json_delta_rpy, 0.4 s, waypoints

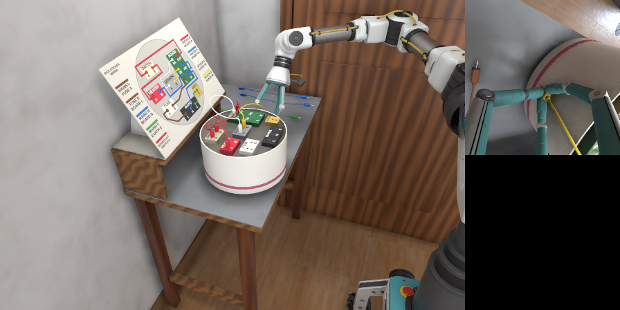R 634 -299 828, 11 55 -83, 22 80 56, 4, tips 0 -5 197, 10 4 198, -9 4 199. Base. Camera 351 764 1553, 29 -73 -61, -94 -32 -7

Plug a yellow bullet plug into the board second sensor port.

{"arm": {"position": {"x": -0.6, "y": -1.5, "z": 18.5}, "rotation": {"roll": 0.1, "pitch": -0.1, "yaw": 0.2}, "grip": 0.04, "thumb": {"thumb_x": 0.0, "thumb_y": 7.3, "thumb_z": -2.7}, "index": {"index_x": -22.5, "index_y": -6.0, "index_z": -9.0}, "middle": {"middle_x": 22.5, "middle_y": -6.5, "middle_z": -9.0}}, "base": {"forward": -0.4, "left": 0.2, "turn_left": 0.0}}
